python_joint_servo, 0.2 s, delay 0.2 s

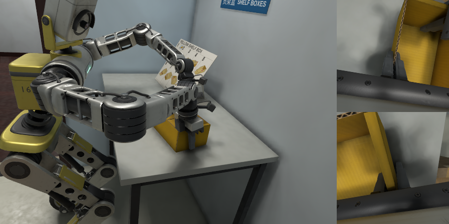R joints 102 50 -103 105 -93 78 -145, 481 -220 802, 21 0 -98, 33 -94 7, 15. L joints 113 6 -118 77 -53 43 -14, 516 -93 843, 17 -47 -86, -94 -34 0, 2. Torso joints 235. Base. Camera 250 -837 1257, 19 87 -46, 98 -16 11
right.servo_j([1.788, 0.874, -1.797, 1.826, -1.623, 1.360, -2.527])
right.gripper.move(0.015)
left.servo_j([1.979, 0.110, -2.064, 1.338, -0.918, 0.755, -0.249])
left.gripper.move(0.002)
torso.move(0.235)
base.move(0.000, 0.000, 0.000)

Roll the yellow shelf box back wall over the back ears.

right.servo_j([1.856, 0.819, -1.773, 1.813, -1.590, 1.484, -2.493])
right.gripper.move(0.040)
left.servo_j([1.975, 0.109, -2.062, 1.333, -0.915, 0.760, -0.254])
left.gripper.move(0.000)
